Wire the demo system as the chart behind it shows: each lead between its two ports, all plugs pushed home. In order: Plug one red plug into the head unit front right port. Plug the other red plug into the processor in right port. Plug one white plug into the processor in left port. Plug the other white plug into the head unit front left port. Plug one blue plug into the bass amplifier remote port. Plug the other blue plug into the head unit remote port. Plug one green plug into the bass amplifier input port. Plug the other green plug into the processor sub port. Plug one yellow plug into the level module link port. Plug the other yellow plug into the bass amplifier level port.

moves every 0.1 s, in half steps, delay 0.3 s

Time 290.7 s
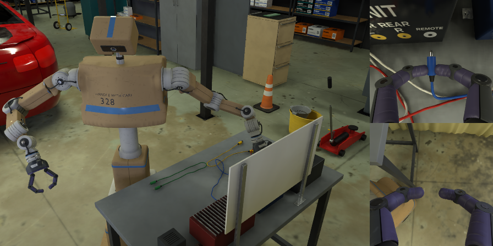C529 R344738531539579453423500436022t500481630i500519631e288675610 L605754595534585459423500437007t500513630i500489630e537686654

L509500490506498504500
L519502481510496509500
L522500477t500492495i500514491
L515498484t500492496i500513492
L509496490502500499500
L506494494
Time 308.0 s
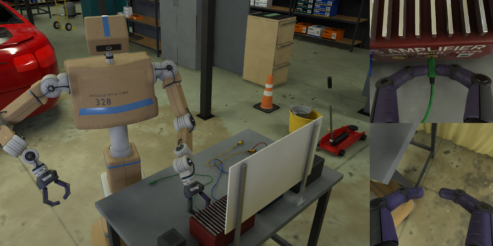C529 R367738513553579469450500414022t500481630i500519631e288675569 L518754510538581455423500436007t500513630i500489630e498693603

L497498510
Lt500484489i500526480
Li500525481
L496498508t500483488i500526479
Lt500485490i500524482
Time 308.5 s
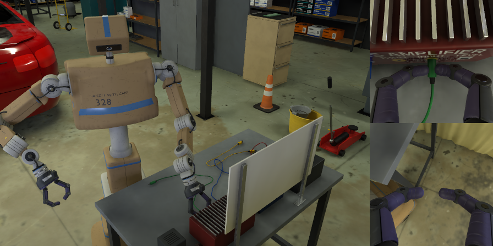C529 R368738512553579469450500414022t500481630i500519631e288675569 L518754510538580454423499436007t500513630i500489631e498694604

Lt500493496i500512493
L499498504t500501500i500500501
Lt500503500i500497500
L498496507t500505500i500495500
L494482513t500507499i500492499
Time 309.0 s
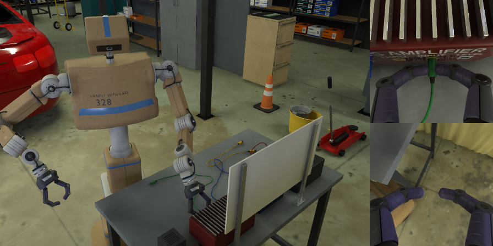C529 R367738513553579469450500414022t500481630i500519631e288675569 L518754510538581454423500436007t500513630i500489631e498694604

L489462517t500504500
L474452535497512497500i500496500
L459454559492526494500i500499500e538532576
L447466576489538493500t500499500e546534598
L444478581488544491500e546524600
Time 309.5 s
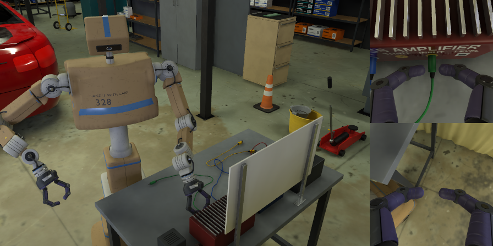C529 R367738513553579469450500414022t500481630i500519631e288675569 L515749512537580454423499437022t500520630i500481631e501696609

L442490580490550489500e546512598
L441496578490552489500e547498591
L441500578494554489500e546488581
L443502578496554489500
L444502575500554489500
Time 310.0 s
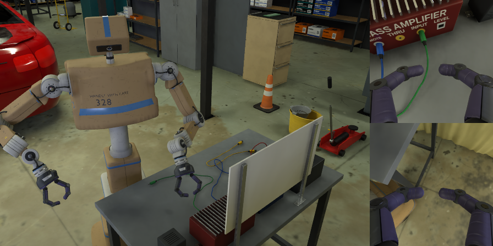C529 R367738513553579469450500414022t500481630i500519631e288675569 L501743531523573435405502469022t500519630i500481631e513701634

L445502573503554490500
L443500573507556491500e540468528
L443502573512556492500e542464511
L444502571515554495500
L443504571518554498500
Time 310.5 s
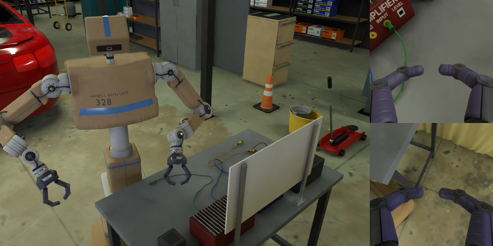C529 R367738513553579469450500414022t500481630i500519631e288675569 L486743549498571430402512515022t500519630i500481631e523695649

L443508573521552499500
L442512576523552500500
L446520570522548503500
L450532562520542503500
L462542543516532503500
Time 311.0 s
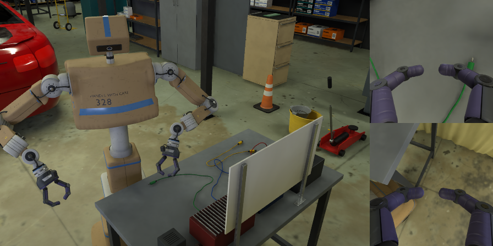C529 R367738513553579469450500414022t500481630i500519631e288675569 L471744567472580446419511558021t500519630i500481631e530689646

L478546521511520502500
L491534505507510502500
hold
L501500502
hold
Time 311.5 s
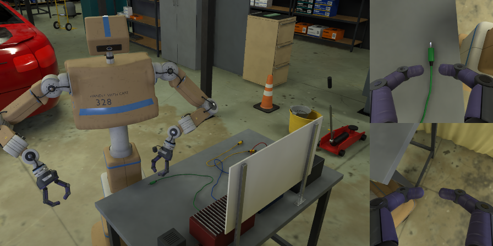C529 R367738513553579469450500414022t500481630i500519631e288675569 L461754578459585467439501579021t500519630i500481631e527692642

hold
L492506494
L481516483
L478524480
L484530485
L491530493
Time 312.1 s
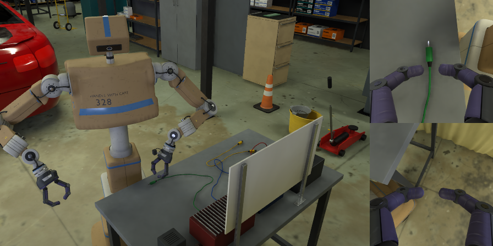C529 R367738513553579469450500414022t500481630i500519631e288675569 L460756577458585468439500580021t500519630i500481631e525693640

L497522499
L501512502
hold
hold
Lt500496500i500505500
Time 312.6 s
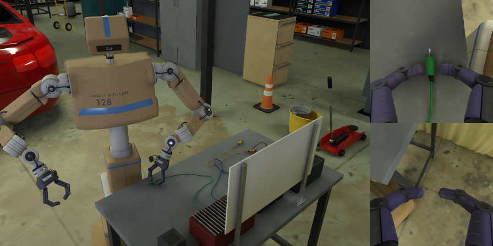C529 R367738513553579469450500414022t500481630i500519631e288675569 L457763574458585468439500580021t500519630i500481631e521697639

hold
Lt500496500i500505500
Lt500497500i500505500
Li500505500
Lt500500501i500500501
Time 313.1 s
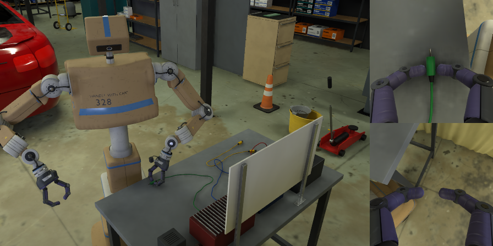C529 R367738513553579469450500414022t500481630i500519631e288675569 L457763574458585468439500579013t500515630i500485630e521697639

Lt500498498i500506496
Lt500491494i500516490
Lt500485489i500524482
Lt500488492i500520487
L501494502t500490495i500517491
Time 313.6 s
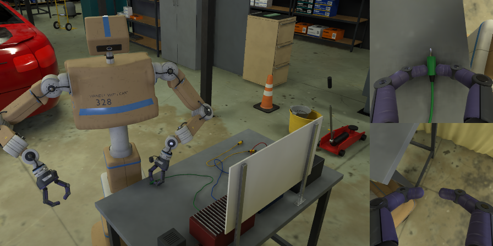C529 R367738513553579469450500414022t500481630i500519631e288675569 L457763574458585468439500579008t500514629i500489629e521697639

L501478502t500493497i500511495
L501458502498496501500
L507440502496490499500
L520432502491480499500i500512493e527478510
L550436497489470498500t500491494i500515491
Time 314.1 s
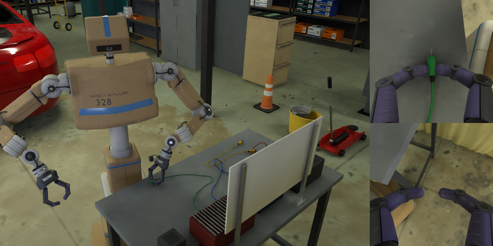C529 R367738513553579469450500414022t500481630i500519631e288675569 L457759574459585467439500579008t500513629i500489630e522696639

L578446493485462499500t500489493i500517489
L598462490483458500500t500487492i500519487
L605478490483456500500t500486491i500522485
L610488488484452502500t500484489i500524482
L608494487486450503500
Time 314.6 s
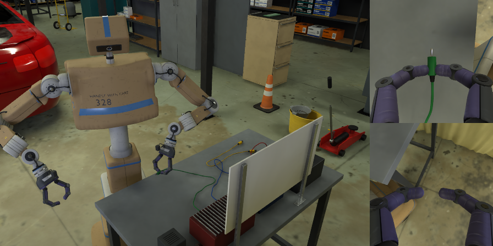C529 R367738513553579469450500414022t500481630i500519631e288675569 L471745572471581449420508559008t500513629i500489630e531688649

L610498486487448505500t500483489i500526482
L609500485489448504500
L607500485492448507500
L607498485496448508500
L607498485501450508500
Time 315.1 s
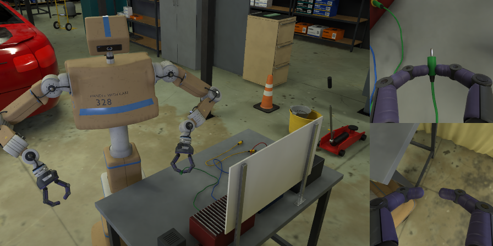C529 R367738513553579469450500414022t500481630i500519631e288675569 L500744568494574433402509519007t500513630i500489631e534681664

L603498487503452509500t500484489i500524482
L597498487506454511500t500483488i500525480e510494473
L588498486507460508500t500484489i500524482e496514472
L591500482509460507500t500486491i500522485e464556470
L600506483512458509500t500484489i500524482e444580456
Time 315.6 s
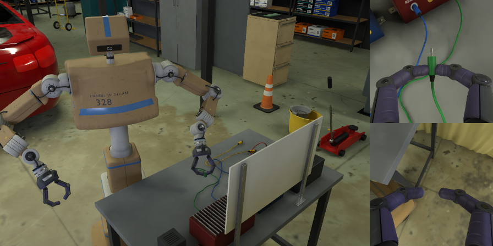C529 R368738513553579469450500414022t500481630i500519631e288675569 L527744564517575436403501476007t500513630i500489631e536679662

L601518485513458508500t500483488i500526480e443574435
L593530482515460507500e451558422
L566540483512470504500e459540432
L535544485509482501500e469526454
L514532493504492499500e479516476
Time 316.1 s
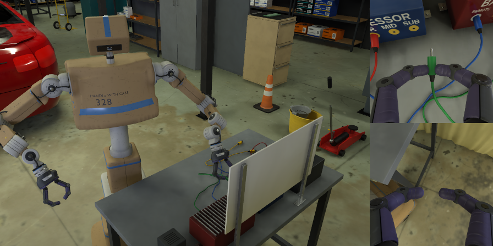C529 R367738513553579469450500414022t500481630i500519631e288675569 L552748559530583453418498443007t500513630i500489631e526693650

L502514499
hold
Lt500486491i500521485
Lt500490494i500516489
L502498499t500492495i500513491
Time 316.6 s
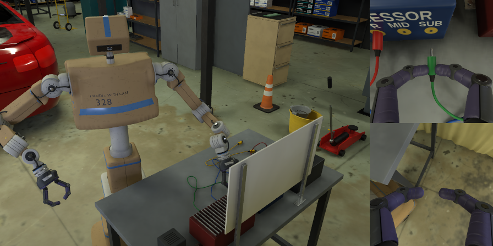C529 R367738513553579469450500414022t500481630i500519631e288675569 L557755557533585459423499436007t500513630i500489631e521697644

L507494491503498501500
L517492481503496503500e492502458
L519492476e489504457
L515496482t500491495i500514491e491502469
L511496490t500492496i500513492e495500479
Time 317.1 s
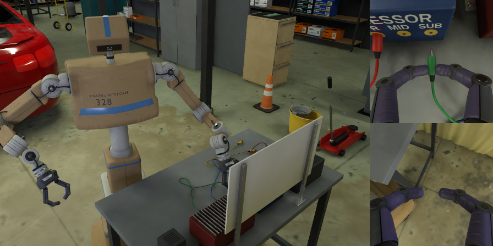C529 R367738513553579469450500414022t500481630i500519631e288675569 L559755555533586460424500435007t500513630i500489631e521697640

L508496493e496500482
L506496494t500492495
L506496494
L505498496
Lt500491495i500514491
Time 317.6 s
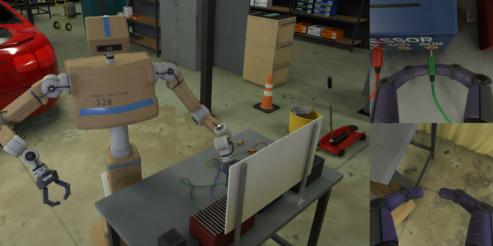C529 R367738513553579469450500414022t500481630i500519631e288675569 L562754551533586461424499435007t500513630i500489631e519698635

L502496499t500489494i500517489
Lt500488493i500519487
Lt500485491i500522484
L503496497t500484489i500525481
L506494494t500483488i500526480
